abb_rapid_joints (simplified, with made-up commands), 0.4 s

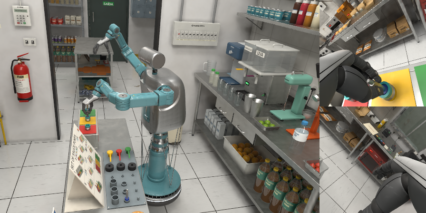R joints 148 70 -81 95 -84 110 -154, 403 -408 487, 0 0 -100, 100 0 0, 96, tips 15 -12 123, 21 106 124, 4 106 125. L joints 98 9 -86 87 49 -99 98, 575 18 175, 4 -1 -100, -91 -40 -4, 6, tips 16 -36 125, 24 -57 126, 6 -56 125. Torso joints 265. Base. Camera 731 1739 1039, -34 -84 -42, -94 34 8
T_ROB_R: MoveAbsJ [148.1,69.8,-80.8,94.8,-83.9,110.0,-153.6], v10, fine, tool0;
T_ROB_R: g_MoveTo 96.0;
T_ROB_R: Set_thumb [15.0,-12.0,123.1];
T_ROB_R: Set_index [21.2,105.6,124.3];
T_ROB_R: Set_middle [4.0,106.3,125.3];
T_ROB_L: MoveAbsJ [98.0,8.5,-86.3,86.8,49.5,-99.2,98.0], v10, fine, tool0;
T_ROB_L: g_MoveTo 5.8;
T_ROB_L: Set_thumb [15.9,-35.8,124.5];
T_ROB_L: Set_index [24.0,-57.1,125.8];
T_ROB_L: Set_middle [6.2,-56.1,125.3];
Set_torso [264.5];
Set_base [0.0,0.0,0.0];

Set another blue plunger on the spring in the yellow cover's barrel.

T_ROB_R: MoveAbsJ [148.2,69.7,-80.8,94.8,-83.9,110.0,-153.5], v10, fine, tool0;
T_ROB_L: MoveAbsJ [99.2,10.2,-85.0,88.6,50.5,-100.5,97.1], v50, fine, tool0;
T_ROB_L: g_MoveTo 28.8;
T_ROB_L: Set_thumb [15.8,-23.7,124.5];
T_ROB_L: Set_index [23.8,-70.9,125.7];
T_ROB_L: Set_middle [6.3,-70.0,125.2];
Set_base [-0.1,0.1,0.0];
